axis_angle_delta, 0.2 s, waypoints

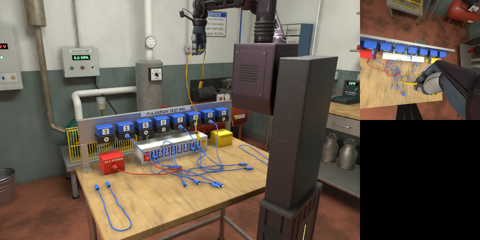R 402 -54 1372, -32 47 -82, 53 -63 -57, 0, tips 12 35 105, 18 41 105, 4 38 105, -11 38 102, -22 40 92. Base. Camera -391 826 1414, 68 -68 -28, -71 -71 0

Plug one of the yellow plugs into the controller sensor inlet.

position: 0.0 0.0 0.0; thumb: 0.1 0.9 -0.3; index: -0.1 -0.4 -0.1; middle: 0.0 -0.2 -0.1; ring: 0.0 -0.1 0.0; little: -0.1 0.1 0.0
base: 0.0 0.0 0.0
